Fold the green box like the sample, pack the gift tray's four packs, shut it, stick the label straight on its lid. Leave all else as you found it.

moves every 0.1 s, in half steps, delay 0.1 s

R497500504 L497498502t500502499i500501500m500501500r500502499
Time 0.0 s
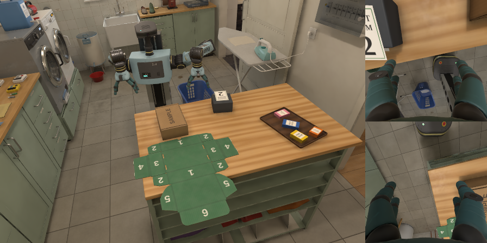C539 R396672551500600500600500501112t519434631i519566631m481566631r481434631e372649616 L506687576500600500400500499112t519566631i519434631m481434631r481566631e529651647

Lt500513494i500502500m500502500r500512494
Lt500523487i500514504m500514504r500515492
L499498503t500522485i500516504m500516504r500515492
R497500506 Li500516504m500516504r500514491
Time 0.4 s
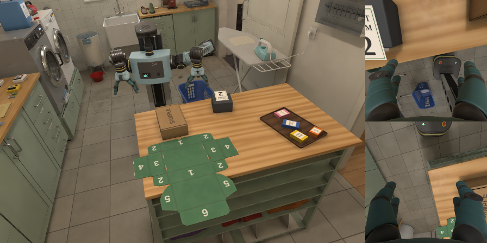C539 R396672551500600500600500501112t519434631i519566631m481566631r481434631e373651616 L506687576500600500400500499112t519586620i519443634m481443634r481579625e529650647

Lt500506495i500516503m500516503r500511492
Li500516502m500516502r500510493
Li500516501m500516501
Li500516500m500516500
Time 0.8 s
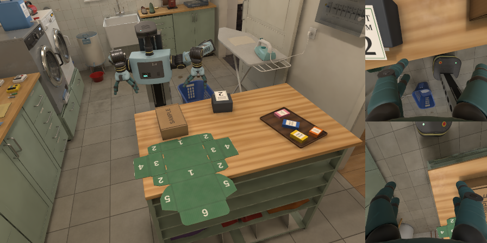C539 R396672551500600500600500501112t519434631i519566631m481566631r481434631e372650616 L506687576500600500400500499112t519592615i519459637m481459637r481590617e529651647

Li500516499m500516499
Li500516498m500516498
Li500516497m500516497r500501499
Li500515497m500515497
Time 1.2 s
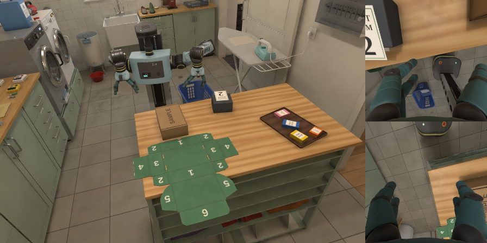C539 R396672551500600500600500501112t519434631i519566631m481566631r481434631e372650616 L506687576500600500400500499097t519592615i519480635m481480635r481592615e529651647

Li500515496m500515496
Li500515495m500515495
Li500514494m500514494
Li500514493m500514493
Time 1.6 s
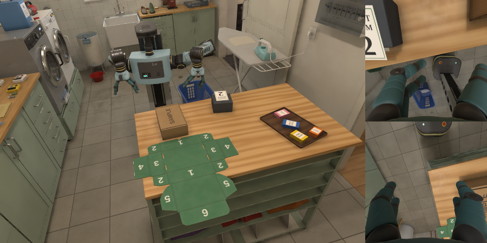C539 R396672551500600500600500501112t519434631i519566631m481566631r481434631e372650616 L506687576500600500400500499080t519592615i519497630m481497630r481593615e529651647

L496498505i500514493m500514493
Li500512493m500512493
Li500509494m500509494
Li500505495m500505495
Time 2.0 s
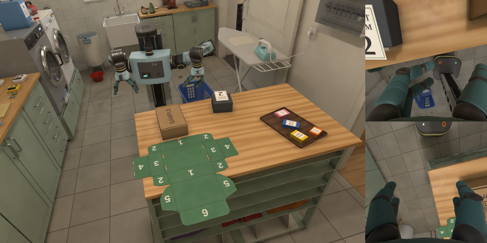C539 R396672551500600500600500501112t519434631i519566631m481566631r481434631e372650616 L506687577500600500400500499065t519592615i519511622m481511623r481593615e529651647

Li500504496m500504496
Li500503496m500503496
Li500503496m500503496
L497496502i500502496m500502496
R497492504e499494498 L497490502i500502496m500502496e498492497
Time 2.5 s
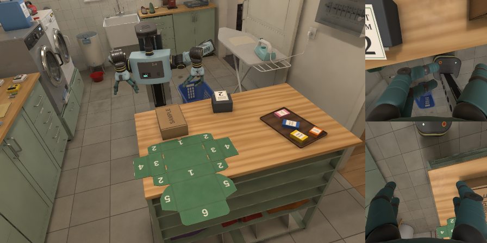C539 R396672551500600500600500501112t519434631i519566631m481566631r481434631e372650616 L506686577500600500400500499061t519592615i519515617m481515617r481593615e529651647

R497480504e499482498 L497478502i500502496m500502496e498478497
R496464505e500466500 L499462503i500502496m500502496e499464498
R496450505e514466497 L499448503i500502496m500502496e496452497
R497436504e527468494 L499434503i500502496m500502496e495442496
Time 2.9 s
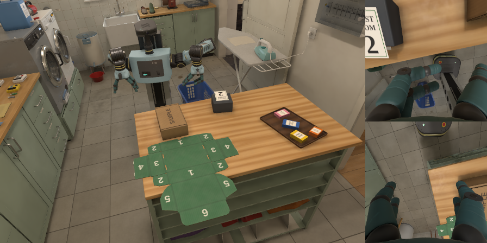C539 R395667551500600500600500501112t519434631i519566631m481566631r481434631e372645616 L506682577500600500400500499058t519592615i519518612m481518612r481593615e529646647

R497434504e525462495 L497430504i500502496m500502496e495438496
R497434504e514452497 L497432502i500501496m500501496e495438496
R497436504e506446499 L497434502i500501496m500501496e496438497
R497438504e502442499 L497438502i500501496m500501496e498438497
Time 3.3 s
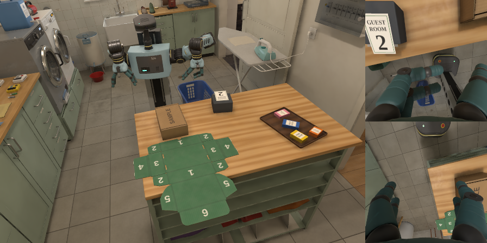C539 R396657551500600500600500501112t519434631i519566631m481566631r481434631e375638616 L506671577500600500400500499057t519592615i519519607m481519607r481593615e528636647

R497438504e500442500 L497436504i500501495m500501495e498438497
R497438504e500440500 L499438503i500501495m500501495e498438497
R497440504e499440498 L499438503i500501495m500501495e498438497
R497440504e497440499 L498438501i500501495m500501495e498438497
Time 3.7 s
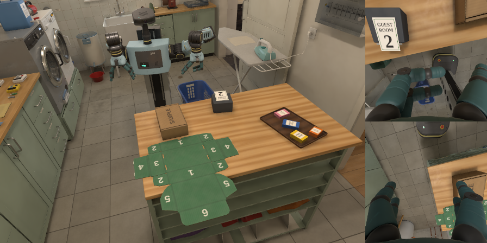C539 R396647551500600500600500501112t519434631i519566631m481566631r481434631e376628616 L506661577500600500400500499055t519592615i519521602m481521602r481593615e528626647

R497438504e499440498 L497436502i500501495m500501495e498438497
R497440504e497438499 L497440502i500501495m500501495e498440497
R496450505e474424503 L497450504i500500495m500500495e502442499
R496466505e474436503 L497464504i500500495m500500495e502456499
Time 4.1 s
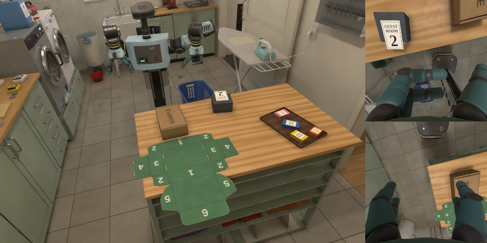C539 R396638551500600500600500501112t519434631i519566631m481566631r481434631e375620616 L506652576500600500400500499054t519592615i519522597m481522597r481593615e528618647

Li500500495m500500495
Li500500495m500500495
R498496505 Li500500495m500500495
Li500500495m500500495
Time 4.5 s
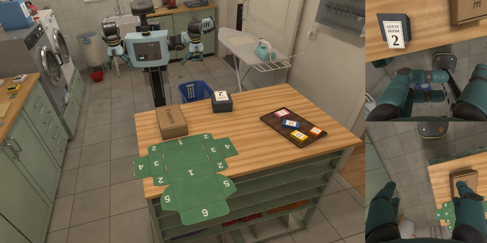C539 R396635551500600500600500501112t519434631i519566631m481566631r481434631e372612616 L506649577500600500400500499054t519592615i519522590m481522590r481593615e529613647

Li500500495m500500495
Li500500496m500500496
hold
B500498501
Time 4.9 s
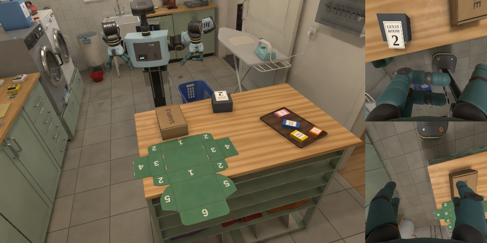C539 R396635551500600500600500501112t519434631i519566631m481566631r481434631e373612616 L506649577500600500400500499055t519592615i519521586m481521586r481593615e529613647

B502494505
B504489510
B505484515
B506478519
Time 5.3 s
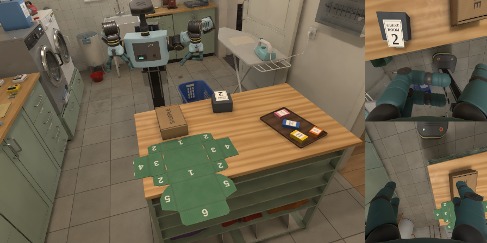C539 R396635549500600500600500504112t519434631i519566631m481566631r481434631e370612614 L505649578500600500400500496055t519592615i519521585m481521585r481593615e525613649

B508473523
B510468527
B512463531
B513459535
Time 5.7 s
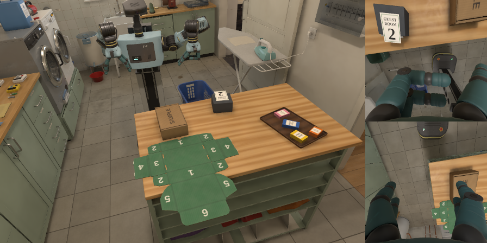C539 R394635544500600500599500511112t519434631i519566631m481566631r481434631e365612608 L501649580500600500401500489055t519592615i519521585m481521585r481593615e518613652

R495502503 B515455539
B516452543
B518448546
B519444548
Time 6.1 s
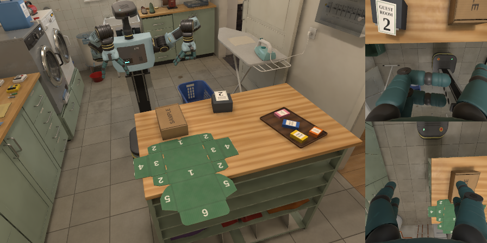C539 R392635533500600500597500525112t519434631i519566631m481566631r481434631e354612591 L493649585500600500403500475055t519592615i519521585m481521585r481593615e498613659

B520441551
B520439554
B521437556
B523435557
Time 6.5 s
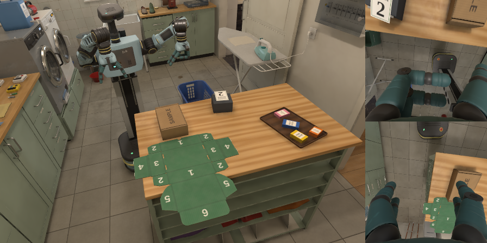C539 R391635521500600500592500540112t519434631i519566631m481566631r481434631e345612572 L482649588500600500409500460055t519592615i519521585m481521585r481593615e476613662

B524433558
B524432559
B524431560
B524431561
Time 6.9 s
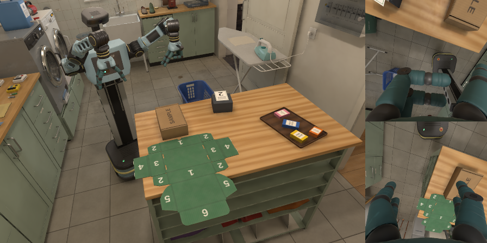C539 R394635507500600500583500556112t519434631i519566631m481566631r481434631e338612549 L471649589500600500417500444055t519592615i519521585m481521585r481593615e451613661

B524431561
B524432560
B523433559
B523434558
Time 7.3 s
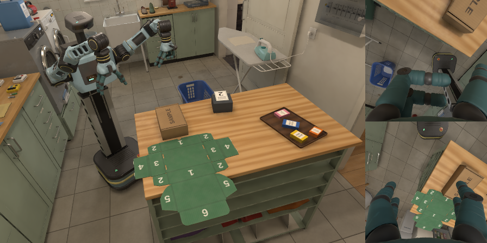C539 R398635494500600500571500571112t519434631i519566631m481566631r481434631e336612525 L459649590500600500429500429055t519592615i519521585m481521585r481593615e426613656

B522435557
B521437555
B520440553
B520442550
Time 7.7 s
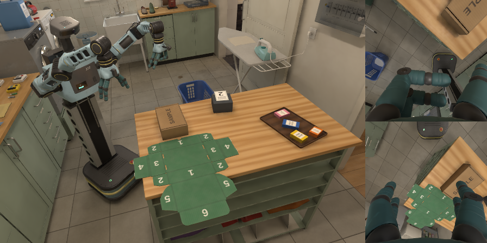C539 R404635483500600500558500582112t519434631i519566631m481566631r481434631e338612503 L448649587500600500442500418055t519592615i519521585m481521585r481593615e405613648

B519445547
B517449545
B515453542
B514457538
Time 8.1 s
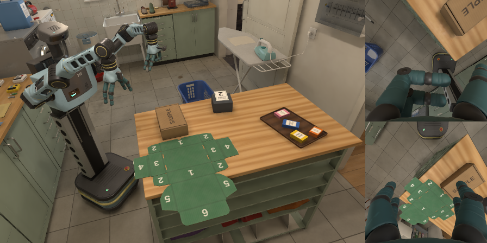C539 R411635475500600500547500588112t519434631i519566631m481566631r481434631e341612489 L441649584500600500453500412055t519592615i519521585m481521585r481593615e392613640

B513461534
B511465530
B509470526
B508475522
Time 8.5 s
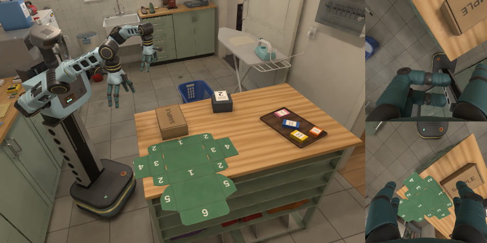C539 R416635470500600500538500592112t519434631i519566631m481566631r481434631e346612476 L435649581500600500462500408055t519592615i519521585m481521585r481593615e380613632

B506480517
B504485513
B503490508
hold
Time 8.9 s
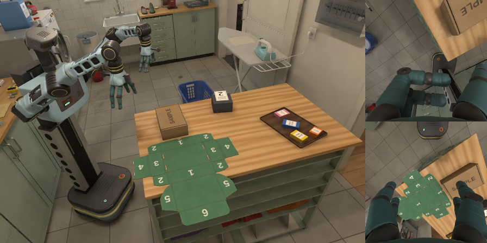C539 R419635468500600500533500594112t519434631i519566631m481566631r481434631e349612469 L432649580500600500467500406055t519592615i519521585m481521585r481593615e374613627

B501497501
B503494501
L497498499 B505489503
B508483504
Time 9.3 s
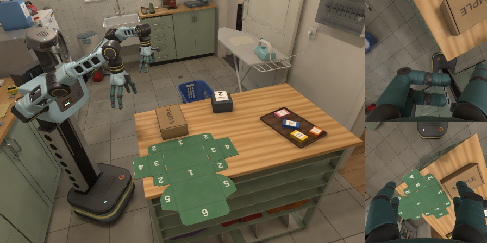C539 R419635467500600499533501594112t519434631i519566631m481566631r481434631e349612467 L432649579500600499467499406055t519592615i519521585m481521585r481593615e374613625

B510478504
B512473505
B515468506
B517463507
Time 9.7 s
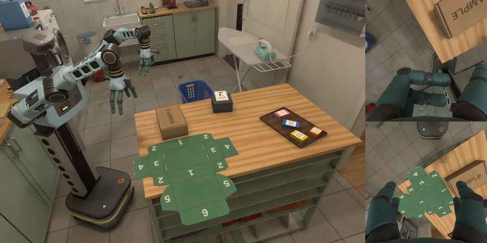C539 R422635455500600500531500595112t519434631i519566631m481566631r481434631e352612454 L433649567500600500469500405055t519592615i519521585m481521585r481593615e374613612

B519460508
B520456509
B522452509
B524448510
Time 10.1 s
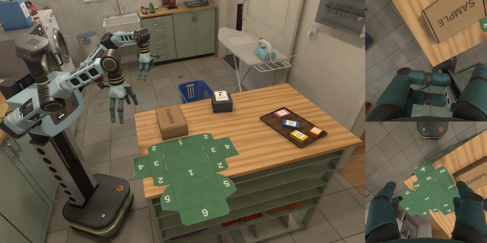C539 R426635437500600500529500596112t519434631i519566631m481566631r481434631e356612434 L434649550500600500471500404055t519592615i519521585m481521585r481593615e374613593

B526445511
B527442512
B528440512
B529438512
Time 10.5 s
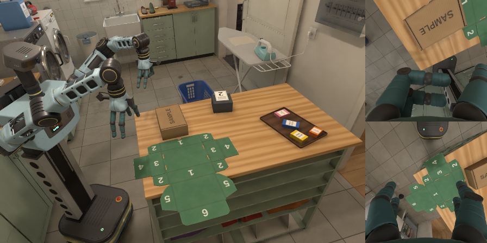C539 R432635414500600500525500597112t519434631i519566631m481566631r481434631e363612409 L437649527500600500475500403055t519592615i519521585m481521585r481593615e374613568

B530437512
B530435512
B531434513
B531434513
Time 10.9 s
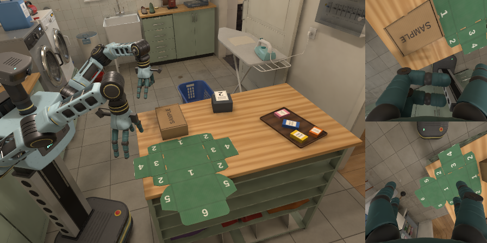C539 R439635391500600500522500597112t519434631i519566631m481566631r481434631e369612388 L440649504500600500478500402055t519592615i519521585m481521585r481593615e376613547

B531435513
B531435513
B530435513
B529436512
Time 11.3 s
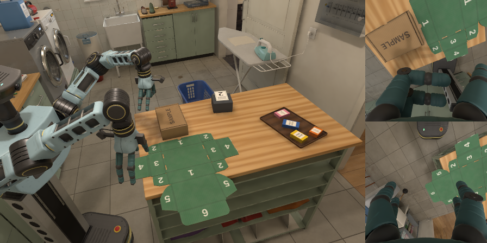C539 R450635362500600500518500598112t519434631i519566631m481566631r481434631e381612352 L445649475500600500482500402055t519592615i519521585m481521585r481593615e380613511

B529438512
B528441512
B527443511
B526446510
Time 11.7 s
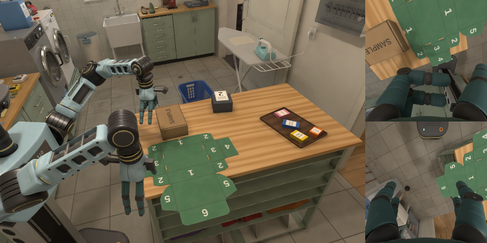C539 R459635338500600500514500599112t519434631i519566631m481566631r481434631e390612326 L450649451500600500486500401055t519592615i519521585m481521585r481593615e384613485

B524449510
B522452510
B520456509
B518460508
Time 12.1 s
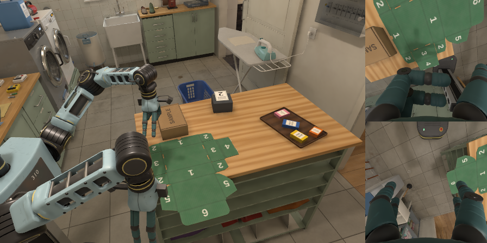C539 R466635322500600500512500599112t519434631i519566631m481566631r481434631e397612310 L455649434500600500488500401055t519592615i519521585m481521585r481593615e387613469

B516465507
B515469506
B512474505
B510479504
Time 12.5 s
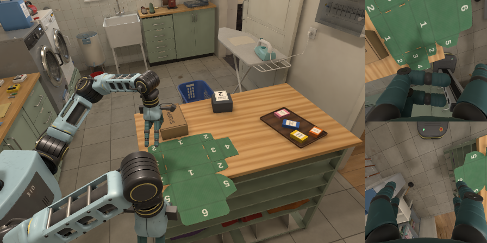C539 R473635308500600500509500600112t519434631i519566631m481566631r481434631e405612292 L459649420500600500491500400055t519592615i519521585m481521585r481593615e390613451

B507484503
B505489502
B503494501
hold
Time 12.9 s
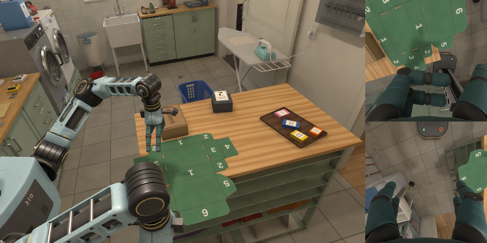C539 R475635303500600500509500600112t519434631i519566631m481566631r481434631e407612287 L460649415500600500491500400055t519592615i519521585m481521585r481593615e392613446

hold
hold
hold
hold
